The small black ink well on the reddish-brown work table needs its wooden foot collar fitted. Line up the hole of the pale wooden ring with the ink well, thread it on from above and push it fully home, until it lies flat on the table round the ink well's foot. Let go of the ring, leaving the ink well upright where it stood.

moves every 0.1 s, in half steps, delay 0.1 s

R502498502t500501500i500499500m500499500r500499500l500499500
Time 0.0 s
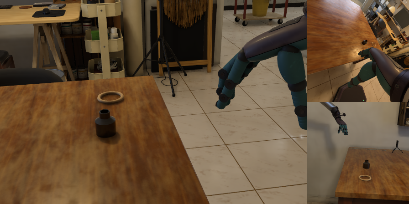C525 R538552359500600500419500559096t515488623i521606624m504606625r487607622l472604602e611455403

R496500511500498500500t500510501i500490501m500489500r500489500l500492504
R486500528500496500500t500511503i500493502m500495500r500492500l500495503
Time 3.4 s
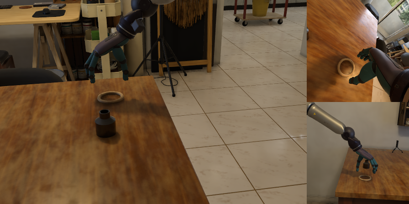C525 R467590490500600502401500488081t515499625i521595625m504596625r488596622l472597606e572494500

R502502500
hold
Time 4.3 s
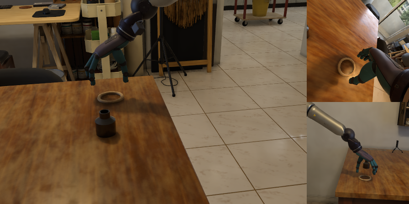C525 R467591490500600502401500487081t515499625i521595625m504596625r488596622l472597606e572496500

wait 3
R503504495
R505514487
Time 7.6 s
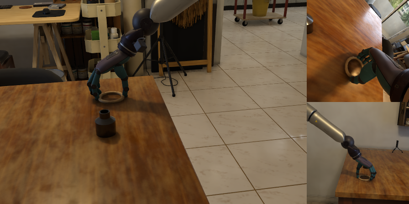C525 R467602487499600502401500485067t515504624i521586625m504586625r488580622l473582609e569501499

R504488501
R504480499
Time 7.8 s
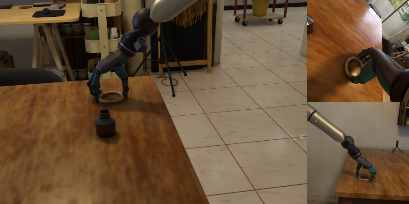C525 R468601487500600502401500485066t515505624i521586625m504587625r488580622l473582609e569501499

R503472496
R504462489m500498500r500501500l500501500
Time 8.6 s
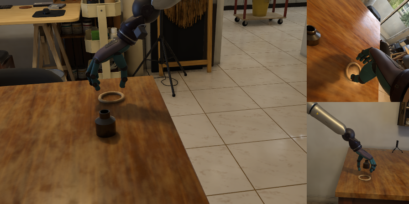C525 R468591481500600502401500485056t515511624i521581625m504584625r488580622l473583609e570492495

R502498500t500503500i500499500
R504498503t500503500i500499500r500501500l500501500
R503496507t500497501i500504501m500503501r500505500l500504500
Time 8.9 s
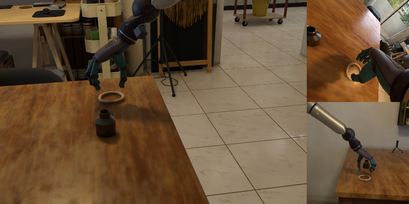C525 R468591481500600502401500485053t515513624i521580625m504583625r488580622l473583609e570492495

R503494515500498500500t500488501i500512501m500509501r500512500l500510498
R503490525t500484500i500515500m500511500r500514500l500511498
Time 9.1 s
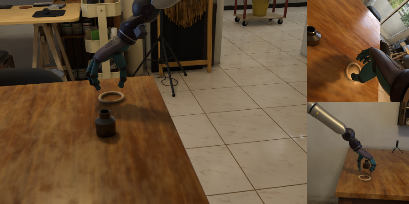C525 R468591481500600502401500485056t515512625i521582626m504585626r488584622l473586609e570492496

R504488531500496500500m500509499l500508498
R504490529
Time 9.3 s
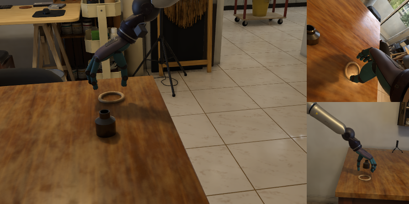C525 R468591483500600502401500485072t515504625i521591626m504591626r488592622l472592608e571493497

R502494519l500501499
R502496509500498500500
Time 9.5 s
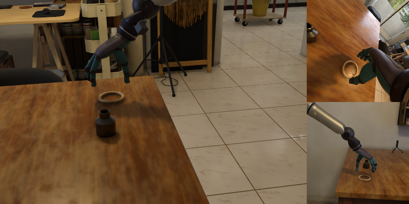C525 R468590486500600502401500483081t515499624i521595625m504595625r488596622l472596607e572493499

hold
hold
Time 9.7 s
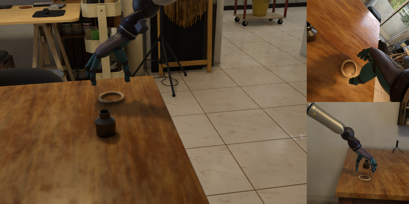C525 R468589487500600502401500483082t515498624i521595625m504596625r488596622l473594607e572494500

hold
R502508500
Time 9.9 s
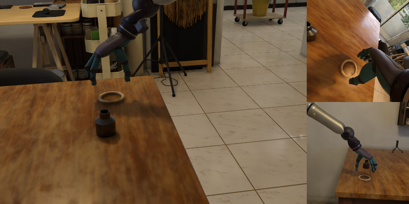C525 R468589487500600502402500483082t515498624i521595625m504596625r488596622l473593608e572494500

R502520500
R502538500
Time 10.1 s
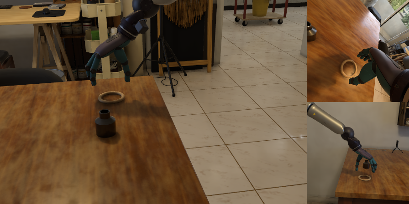C525 R468590487500600502402500483082t515498624i521595625m504596625r488596622l473593608e572494500

R502546500
R502546498500502500500
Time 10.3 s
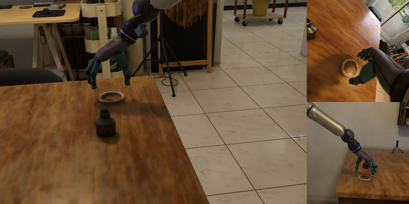C525 R468594487500600502402500483082t515498624i521595625m504596625r488596622l473593608e571496500

R502538500
R502528500
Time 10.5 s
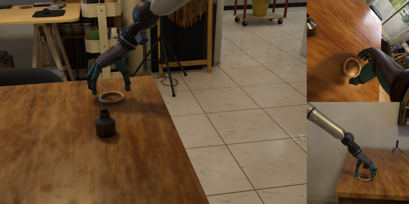C525 R468598487500600502401500483082t515498624i521595625m504596625r488596622l473593608e570499500

R502524500
R502518500
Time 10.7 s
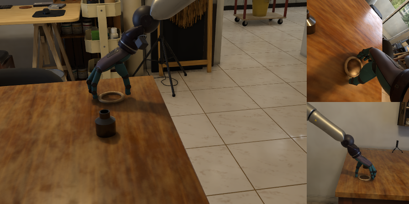C525 R468601487500600502401501483082t515498624i521595625m504596625r488596622l473593608e569500500

R502514498
R504510499m500500501
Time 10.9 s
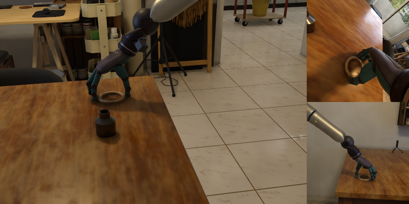C525 R468602487500600502401500484082t515498624i521595625m504595625r488596622l473593608e569501500

hold
Rt500506500i500494500m500493501r500495500l499494501
Rt500512500i500488500m500487501r500489500
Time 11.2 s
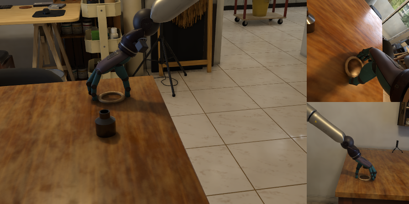C525 R468602487499600502401499484082t515498624i521595625m504595625r488596622l473593608e569502500

R506510499500500498500t500513500i500488500r500489500l499495501
Rt500513500i500495500m500488500r500490500l500500499
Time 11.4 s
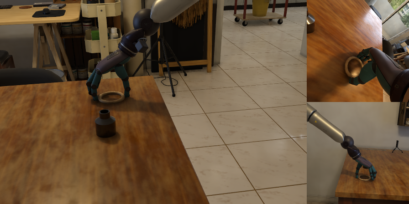C525 R467602487499600502401499484070t515503624i521587625m504590625r488588622l473584611e569502500

Rt500501500i500501500m500495500r500495500l499502498
Rt501503500i500499500m500499500l499500498
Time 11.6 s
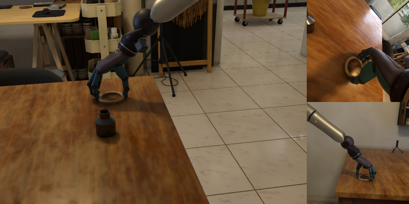C525 R468602487499600502401499484067t514504624i521586625m504586625r488582622l473583611e569501499

Rt501505501i500497500
hold
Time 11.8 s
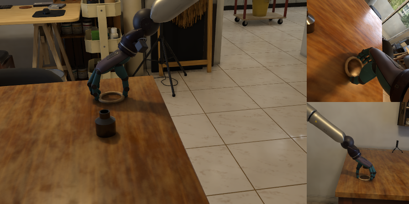C525 R467602487499600502401499484067t514504624i521586625m504586625r488581622l473583610e569501499

Rt501506500r500499500
Ri500496500
hold
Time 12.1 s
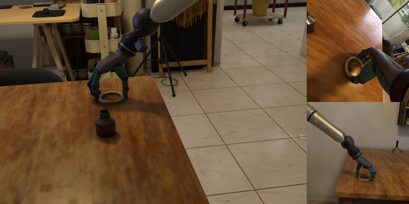C525 R468602487499600502401499484067t515504624i521586625m504586625r488581622l472582609e569502499

hold
R506508501
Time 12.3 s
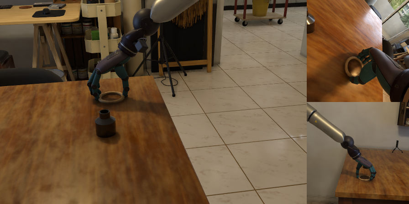C525 R468602487499600502401499484067t515504624i521586625m504587625r488581622l472582609e569502499

R506506501
R506504501
R506502499
R506500499i500497500
R506496499t500505501m500498500
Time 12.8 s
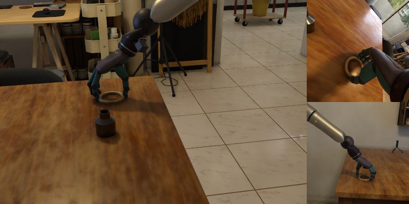C525 R468602487499600502401499484067t515505624i521586625m504587625r488581622l472582609e569501500

R506494501i500496500
R504488501
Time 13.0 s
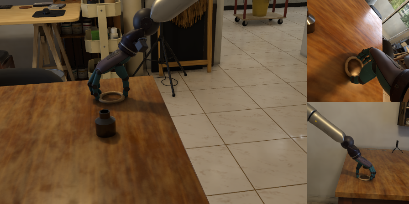C525 R468601487499600502401500484067t515505624i521586625m504587625r488581622l472582609e569501499

R504480501
R503472496
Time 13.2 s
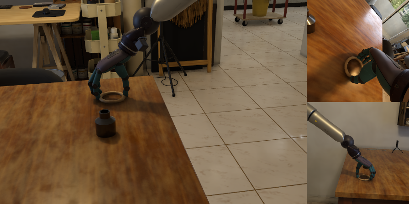C525 R468600487500600502401500484064t515506625i521585625m504586625r488580622l472582609e569500499

R504464489
R504456478t500503500i500498500m500499500
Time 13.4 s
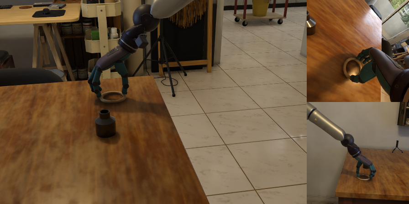C525 R468598487500600502401500484060t515509625i521583625m504585625r488580622l472582609e570499499

R506450458m500498500
R505448446t500503499i500498500m500496500
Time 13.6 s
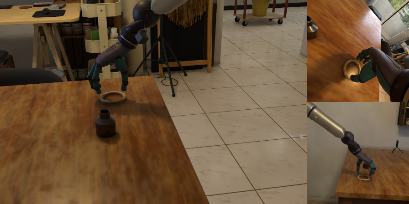C525 R468593483500600502401500484057t515511625i521582625m504584625r488580622l472582609e570494497

R505464454i500498500m500499500
R503480474t500501500i500499500m500499500
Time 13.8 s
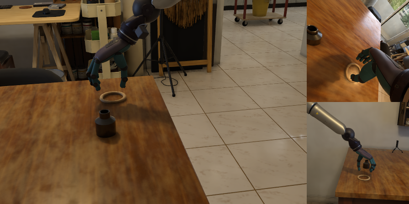C525 R469590479500600502401500484054t515512624i521581625m504582625r488580622l472582609e570492495

Rt500503500i500498500m500499500
Rt500501500i500500501m500498500
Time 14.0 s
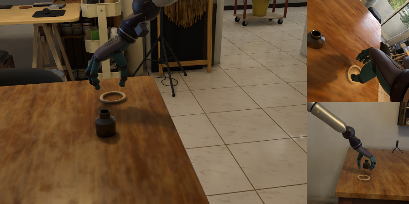C525 R469589478500600502401500484053t515513624i521580625m504582625r488580622l472582609e570489493

Rt500497500i500503500m500501500r500503500l500504500
R503498507t500484500i500516500m500514500r500515500l501511499
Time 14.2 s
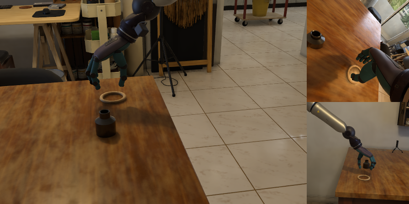C525 R469589478500600502401500484052t515514624i521580626m504581625r488581622l472583609e570489493

R505498517l501511498
R506500532500498502500
